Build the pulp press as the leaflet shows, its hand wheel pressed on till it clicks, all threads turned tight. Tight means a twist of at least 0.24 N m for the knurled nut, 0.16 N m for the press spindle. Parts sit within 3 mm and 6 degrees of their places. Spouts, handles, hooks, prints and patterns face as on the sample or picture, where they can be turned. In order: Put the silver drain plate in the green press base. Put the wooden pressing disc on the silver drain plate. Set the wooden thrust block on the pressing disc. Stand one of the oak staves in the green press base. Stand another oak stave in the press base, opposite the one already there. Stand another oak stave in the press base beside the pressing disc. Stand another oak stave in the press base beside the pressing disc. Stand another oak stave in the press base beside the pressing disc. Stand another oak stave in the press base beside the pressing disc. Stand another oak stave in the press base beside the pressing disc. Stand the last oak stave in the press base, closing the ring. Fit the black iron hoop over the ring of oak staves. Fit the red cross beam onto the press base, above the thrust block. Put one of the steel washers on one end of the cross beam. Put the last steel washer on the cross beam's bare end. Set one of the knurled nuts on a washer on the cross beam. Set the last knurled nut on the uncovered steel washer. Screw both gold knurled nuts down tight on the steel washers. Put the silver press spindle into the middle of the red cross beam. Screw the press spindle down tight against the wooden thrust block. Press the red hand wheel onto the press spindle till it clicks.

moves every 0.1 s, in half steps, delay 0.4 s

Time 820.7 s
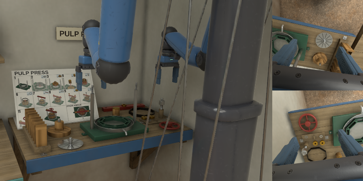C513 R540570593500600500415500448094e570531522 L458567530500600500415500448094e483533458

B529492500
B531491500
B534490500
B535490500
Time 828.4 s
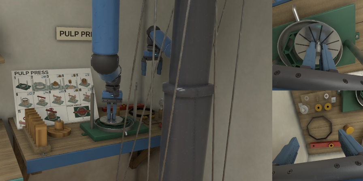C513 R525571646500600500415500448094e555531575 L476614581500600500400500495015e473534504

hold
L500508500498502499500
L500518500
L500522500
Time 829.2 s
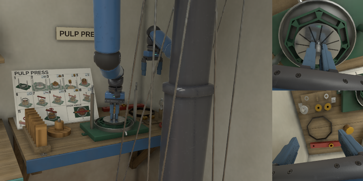C513 R525571646500600500415500448094e555531575 L478618589500600500400500502015e474533514

hold
hold
L500500500500500500513
hold
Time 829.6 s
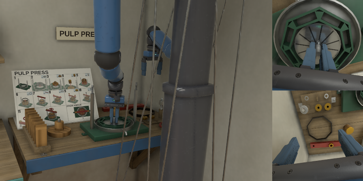C513 R525571646500600500415500448094e555531575 L478623589500600500400500502015e474532516

hold
hold
L501496498
L501480498
L498462499
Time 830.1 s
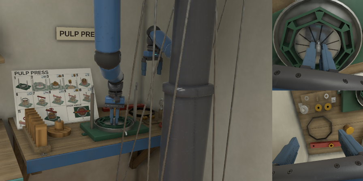C513 R525571646500600500415500448094e555531575 L478623589500600500400500502016e474532516

L489450500
L477446499500500500530
L446448495498498499500
L416450493498494499500
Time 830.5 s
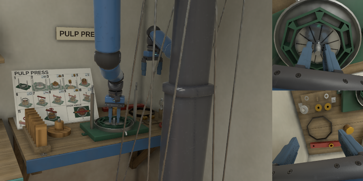C513 R525571646500600500415500448094e555531575 L478621589500600500400500502028e474532515

L398454490498492499500
L390462488498492499500
L386476487497492501500
L383494485499492502500
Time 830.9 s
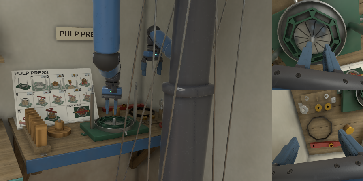C513 R525571646500600500415500448094e555531575 L472610589500600500400500501028e473533511

L388514472499498502500
L393528460502504501500
L402536450502508501500
L411536448501510503500
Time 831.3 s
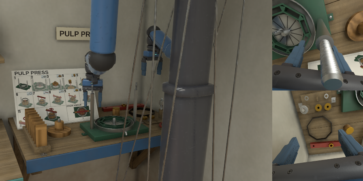C513 R525571646500600500415500448094e555531575 L448602586501600499400501495058e469533511

L432530456501508503500
L454522470501506503500
L478510486
hold
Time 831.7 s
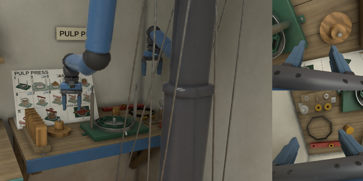C513 R525571646500600500415500448094e555531575 L425607578501600499400501497058e464533511

L500500500
hold
L500502500
L500516500
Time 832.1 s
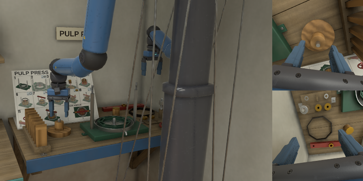C513 R525571646500600500415500448094e555531575 L414612571500600500400500501058e461533510

L500534500
L500544500
L500546500
L500544500
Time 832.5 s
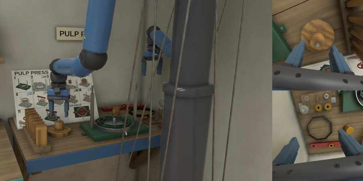C513 R525571646500600500415500448094e555531575 L414612571500600500400500501058e461533510

L500538500
L500522500
L501506498
hold
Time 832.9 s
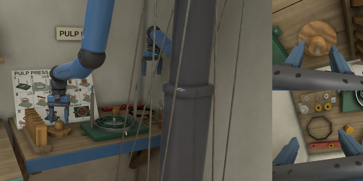C513 R525571646500600500415500448094e555531575 L414621571500600500400500501058e459532513

L501498498500500500460
L500500500500500500460
L500500500500500500460
hold
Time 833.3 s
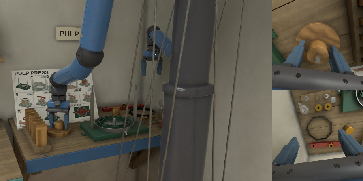C513 R525571646500600500415500448094e555531575 L414626571500600500400500501058e458531515

hold
L500498500500500500460
L500498500500500500490
L500498500500500500490
